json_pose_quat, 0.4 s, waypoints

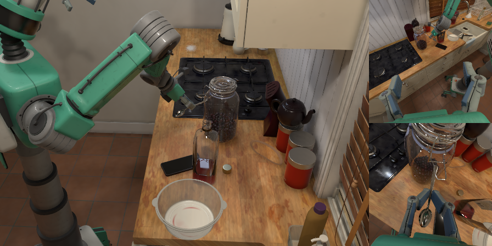R 560 -196 192, 59 -23 -77, -29 -95 7, 6. L 399 297 472, 27 -79 -56, -91 -39 12, 116. Base. Camera -172 -1115 996, 48 63 -60, 79 -61 -1
{"right": {"position": [0.560, -0.196, 0.192], "rotation": [0.081, 0.933, -0.127, 0.328], "gripper": 0.006}, "left": {"position": [0.399, 0.297, 0.472], "rotation": [0.301, 0.753, -0.460, 0.360], "gripper": 0.116}, "base": [0.000, 0.000, 0.000]}

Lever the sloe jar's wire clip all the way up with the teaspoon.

{"right": {"position": [0.535, -0.193, 0.225], "rotation": [0.073, 0.943, -0.139, 0.292], "gripper": 0.000}, "left": {"rotation": [0.301, 0.754, -0.460, 0.360]}}
